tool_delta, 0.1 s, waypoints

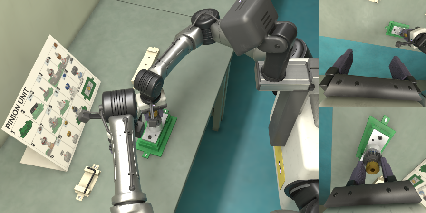R -97 1137 738, 0 100 0, -96 0 -26, 41. L -143 886 500, -4 100 8, 34 -6 94, 94. Base. Camera 1285, -5 83 56, 100 6 0

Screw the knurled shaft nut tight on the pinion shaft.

R500500500500500418497 L500501500 B500500500
